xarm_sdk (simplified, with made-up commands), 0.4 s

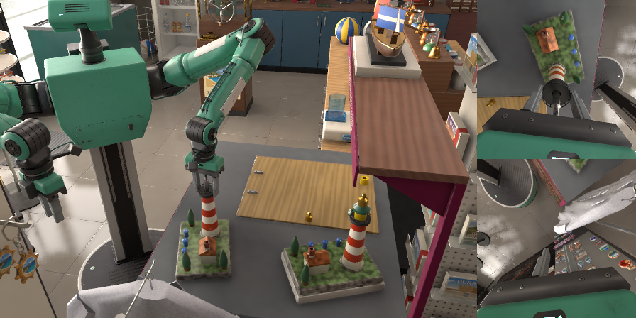R 630 -199 337, 0 1 -100, 88 48 1, 28. L 525 223 206, 1 1 -100, -75 -66 -1, 53. Base. Camera 1501 -85 954, -78 33 -53, 41 91 -2
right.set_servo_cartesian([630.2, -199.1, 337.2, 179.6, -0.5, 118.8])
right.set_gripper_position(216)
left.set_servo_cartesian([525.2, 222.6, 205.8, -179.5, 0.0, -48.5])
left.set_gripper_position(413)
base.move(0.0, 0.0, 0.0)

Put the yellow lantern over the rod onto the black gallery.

right.set_servo_cartesian([630.6, -199.2, 337.0, 179.6, -0.5, 118.8])
left.set_servo_cartesian([525.5, 222.3, 204.9, -179.6, 0.0, -48.5])
left.set_gripper_position(521)
